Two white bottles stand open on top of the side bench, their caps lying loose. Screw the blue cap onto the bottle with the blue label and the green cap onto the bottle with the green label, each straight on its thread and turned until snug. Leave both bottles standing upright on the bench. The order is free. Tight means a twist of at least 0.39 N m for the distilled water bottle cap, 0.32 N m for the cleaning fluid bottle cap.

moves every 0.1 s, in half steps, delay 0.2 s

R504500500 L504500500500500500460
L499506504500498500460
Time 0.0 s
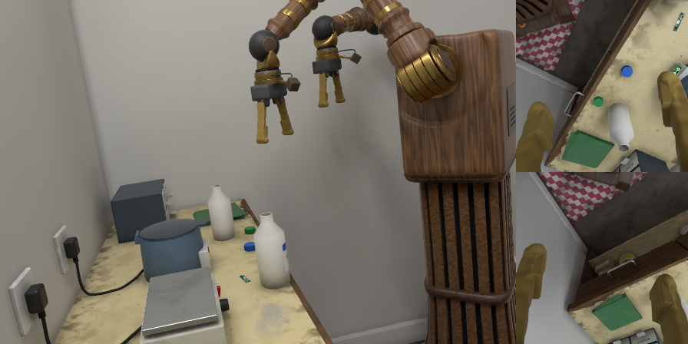C512 R553525587500600500443500418100e610462637 L506536520500600500442501418100e571439536

L493518512500494500460
L482536525500472500467
L472554538500444500500
L467564547499414502500
L466566549499392502500e437576563
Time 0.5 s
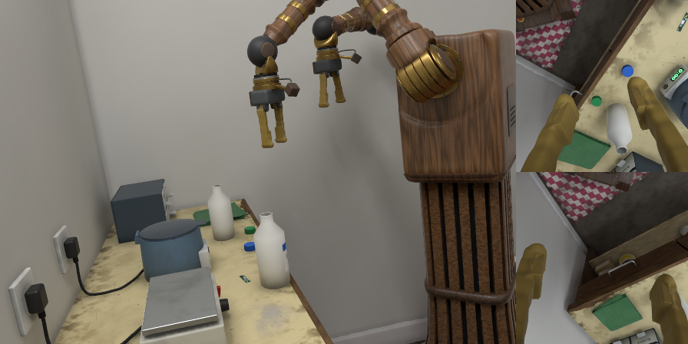C512 R553525587500600500443500418100e610462637 L504540523501600500450501414050e569441537

L469560546499378502500e442570550
L473554541502370501500e446562535
L477550538501368503500e450562530
L478548534501366503500e453562531
L479546532499366502500e456564530
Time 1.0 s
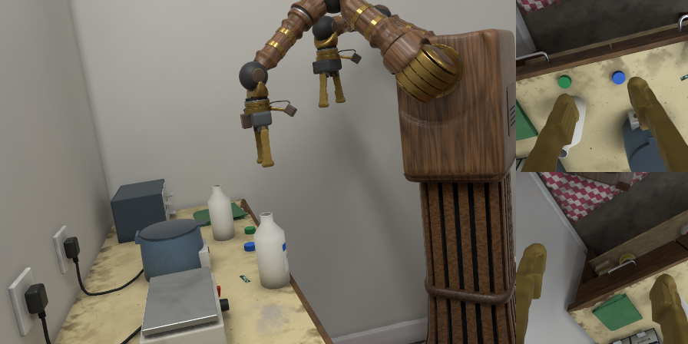C512 R553525587500600500443500418100e610462637 L497553533500600500529500404050e560452547

L479544532500366500500e456562526
L479546532502366501500e457562522
L479544532502366501500e457564522
L479546532501366503500e459568523
L478546534499366502500e461572523
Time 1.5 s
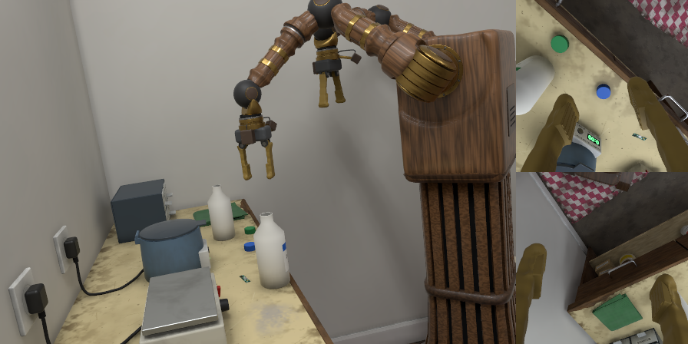C512 R553525587500600500443500418100e610462637 L492563541500600500596500471050e554460552

L475548535499368502500e462578526
L475550537500368500500e462584526
L474556539502372501500e461590523
L473566541501378503500e463600524
L475570537501400503500e465606523
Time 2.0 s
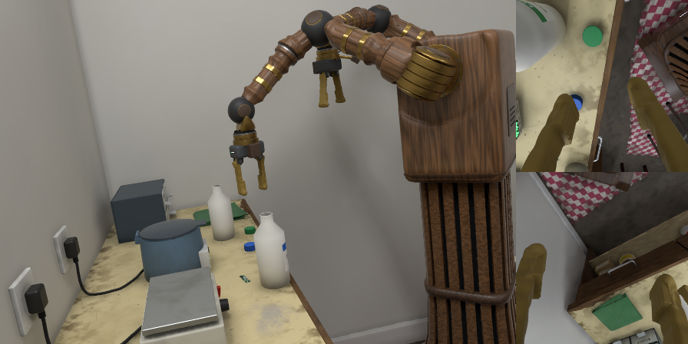C512 R553525587500600500443500418100e610462637 L486574549501600499578500563050e549470556

L479574532501426503500e466604517
L489564522502456501500e467592508
L496548509
L502528501
L503512499499498502500
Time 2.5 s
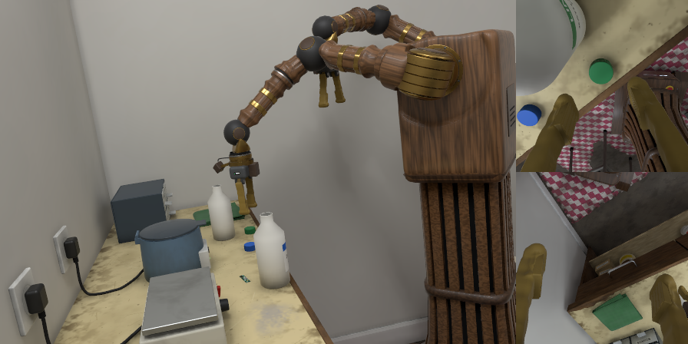C512 R553525587500600500443500418100e610462637 L481589556501600500528500596050e544486560

hold
hold
hold
hold
hold
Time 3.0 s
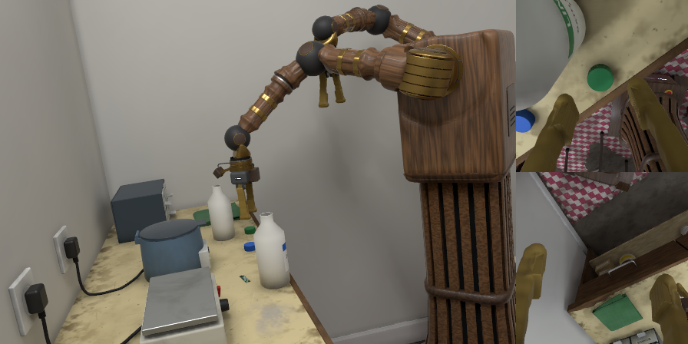C512 R553525587500600500443500418100e610462637 L481592556500600499526501597050e544489561

L505496498
L506496496
hold
hold
hold
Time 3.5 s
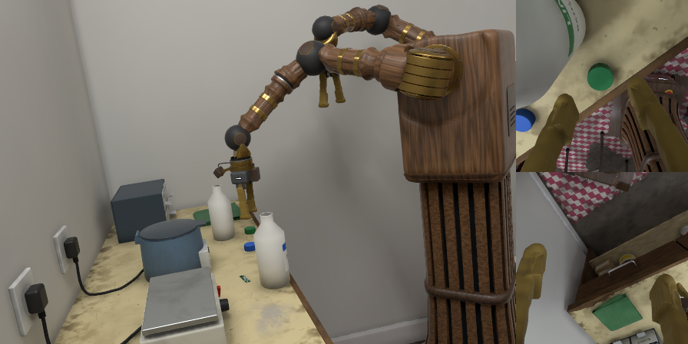C512 R553525587500600500443500418100e610462637 L481591556500600499526501597050e544488561

L501508498
L501520498502500501500
L499538497
L499548497
L499548497
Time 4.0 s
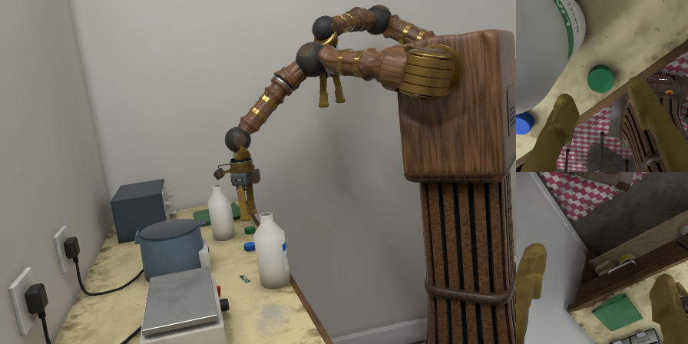C512 R553525587500600500443500418100e610462637 L481594556500600500526500597050e543489561

L501542498
L503528499502500501500
L505518498
L503508497
hold
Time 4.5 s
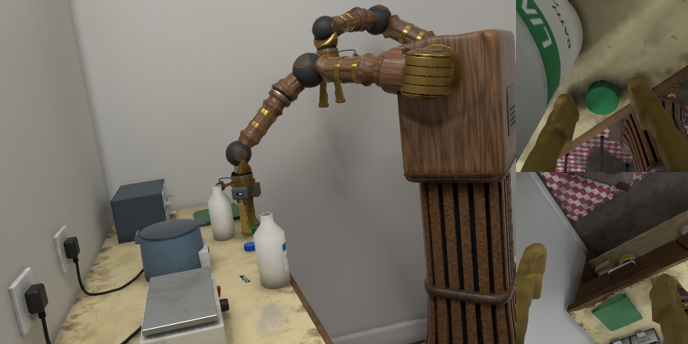C512 R553525587500600500443500418100e610462637 L480603556500600500526500596050e540496559

hold
L503498497502500501460
L503498497502500501460
L503496497500500500460
L505496498500500500463
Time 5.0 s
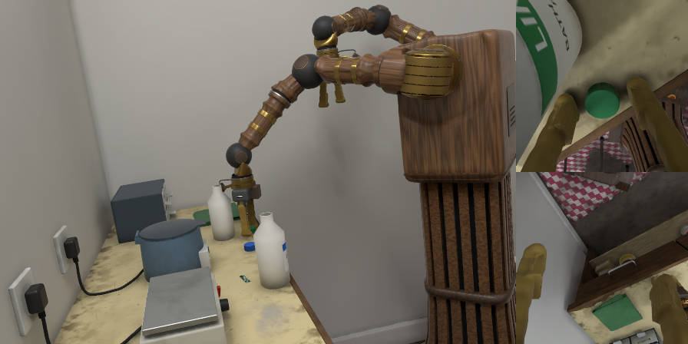C512 R553525587500600500443500418100e610462637 L480604556500600501526499596044e540497559

hold
hold
L503498499
hold
hold
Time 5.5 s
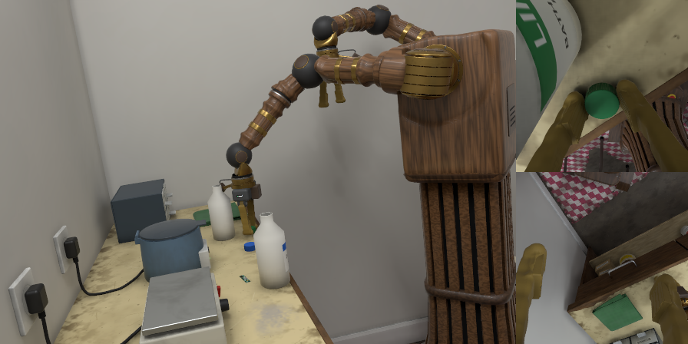C512 R553525587500600500443500418100e610462637 L481604556500600500526500596030e540497559

hold
R493510497500502500500 L503480497
R478524496496506500500 L503460497501498503500
R454550493487518501500 L503420499500496504500
R434568487473532504500 L501388498502494507500
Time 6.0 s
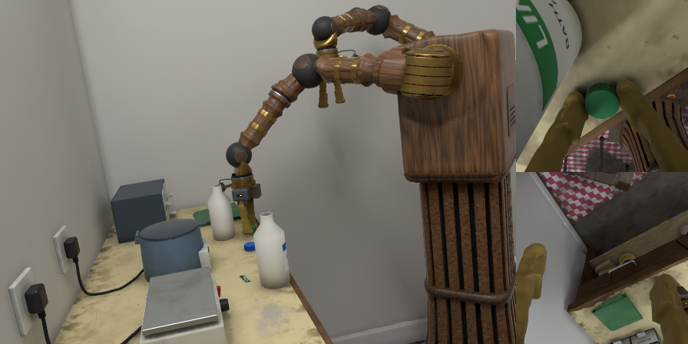C512 R552526587500600500442500418100e610463637 L480602556500600500526500596030e540496559

R424578485461550506500 L498362499503490510500
R423576487450562506500 L493350497504486512500e538438508
R426570486443572508500 L478352491503484514500
R430566488441576509500 L460360487503484514500
R434562487439578508500 L447386481502488511500
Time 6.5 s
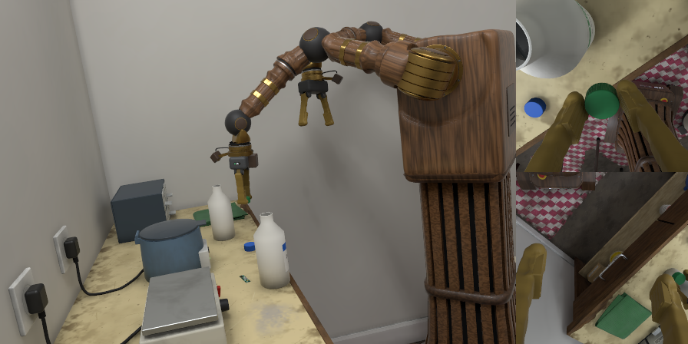C512 R538540585495597477421482441100e604474639 L479578556493600502520500598030e547480560

R436556488439578508500 L443414480501492509500
R437554490437580508500e504584540 L453444482
R437552490436580509500 L468466488
R439552491436580509500 L484482492
R440550487436578509500
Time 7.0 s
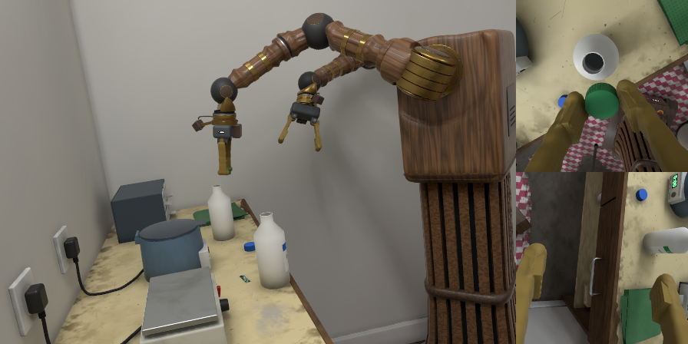C512 R523553583468579447406465505100e604489650 L468557553486599502513500599030e549472557

R439552485437578508500
R437554484437576508500e450522435 L503500497500498500500
R429560489441576507500e441540419
R423566494445572509500e444586424
R416576495452562507500 L504498500
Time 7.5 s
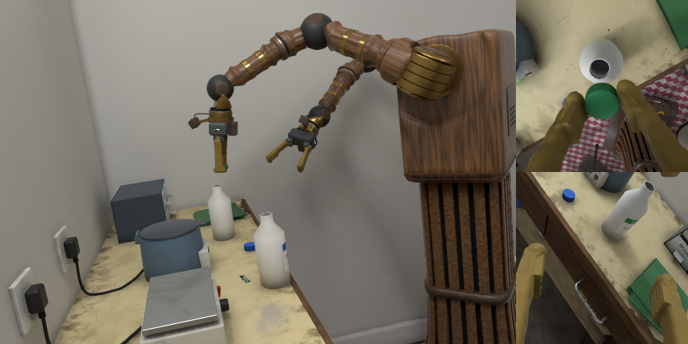C512 R509565581433551445429479567100e600492646 L467556552486599501512500599030e548472556

R415580492463548507500
R423574489477530504500
R439562487
R459544490495506502500
R479528494
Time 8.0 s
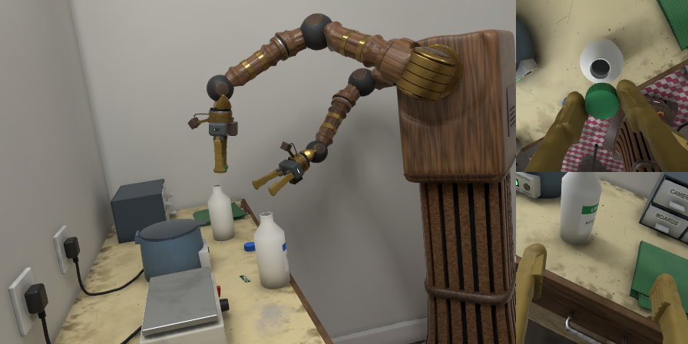C512 R490582580415535461459500591100e591511631 L467556552486599501512500599030e548472556

R495512496
R505500493500500500500
R510492491
hold
hold
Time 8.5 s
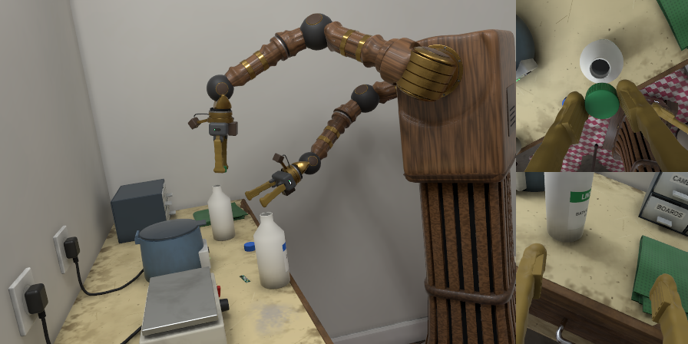C512 R485588581414534462460501592100e591524626 L467556552486599501512500599030e548472556

hold
hold
R515488489
R515486489
hold
